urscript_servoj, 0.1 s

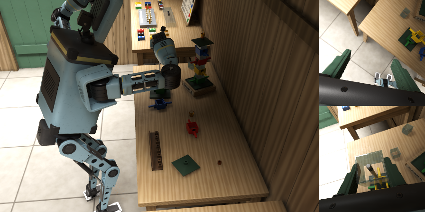R joints 114 22 -80 97 -103 52 21, 559 73 1098, 38 66 -65, 86 -51 -1, 47. L joints 151 83 -78 125 105 -108 -136, 356 396 1223, 44 -1 -90, -1 -100 1, 80. Torso joints 434. Base. Camera -293 -1408 1968, 39 69 -61, 86 -50 -1
servoj([1.9954, 0.3846, -1.3984, 1.7004, -1.8016, 0.9128, 0.3609]) # right
rq_move(145) # right
servoj([2.6383, 1.4485, -1.3578, 2.1771, 1.8406, -1.8854, -2.3688]) # left
rq_move(69) # left
set_torso([0.434])
set_base([0.000, 0.000, 0.0000])

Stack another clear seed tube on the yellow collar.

servoj([1.9097, 0.3955, -1.4505, 1.7212, -1.9055, 0.8415, 0.3851]) # right
rq_move(168) # right
servoj([2.6396, 1.4480, -1.3568, 2.1764, 1.8414, -1.8866, -2.3686]) # left
set_base([0.000, 0.000, -0.0001])
